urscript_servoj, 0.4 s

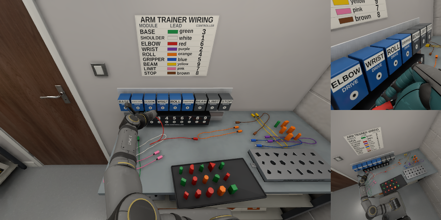R joints 85 -55 101 94 -1 34 133, 559 245 207, 76 27 -59, 33 -94 0, 0, tips -2 32 102, 14 42 104, 5 38 53. Torso joints 534. Base. Camera 25 159 667, 77 -1 -63, -1 -100 0
servoj([1.4782, -0.9595, 1.7619, 1.6457, -0.0091, 0.5926, 2.3241])
rq_move(255)
set_thumb([-0.002, 0.032, 0.102])
set_index([0.014, 0.042, 0.104])
set_middle([0.005, 0.038, 0.053])
set_torso([0.534])
set_base([0.000, 0.000, 0.0000])

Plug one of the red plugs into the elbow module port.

servoj([1.7210, -1.1818, 1.8216, 1.2328, 0.0783, 0.9994, 2.5051])
rq_move(253)
set_thumb([0.014, 0.047, 0.099])
set_index([0.016, 0.031, 0.099])
